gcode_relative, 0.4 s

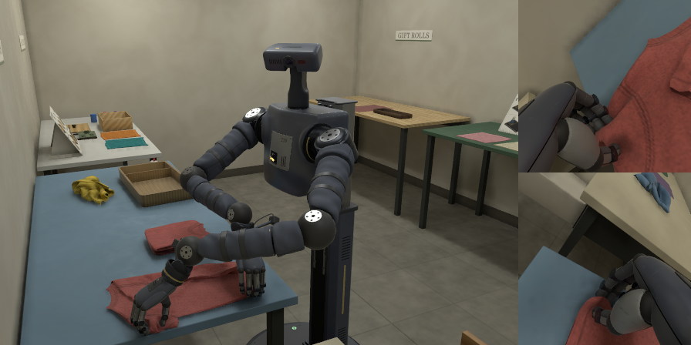R 347 232 18, 0 2 -100, 22 97 2, 10, tips 15 35 124, 21 59 125, 4 59 125, -12 57 122, -28 59 109. L 652 230 18, 2 -1 -100, -98 20 -2, 26, tips 14 -22 124, 21 -63 125, 4 -64 126, -12 -63 122, -27 -65 109. Base. Camera 905 1227 724, -48 -83 -30, -87 50 -1

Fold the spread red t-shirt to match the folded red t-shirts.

T1 G91 G1 X0.0 Y0.0 Z0.0 A0.0 B0.0 C0.0 S0.0
T1 M100 (thumb) -0.2 5.4 0.2
T1 M100 (index) 0.0 -6.0 0.2
T1 M100 (middle) 0.0 -4.8 0.1
T1 M100 (ring) -0.1 -6.7 0.2
T1 M100 (little) -0.3 -6.2 0.1
T2 G91 G1 X0.0 Y0.0 Z0.0 A0.0 B0.0 C0.0 S10.9
T2 M100 (thumb) -0.7 -4.8 0.1
T2 M100 (index) 0.0 6.9 0.1
T2 M100 (middle) 0.0 7.1 0.1
T2 M100 (ring) 0.0 7.3 0.1
T2 M100 (little) -0.1 5.2 0.0
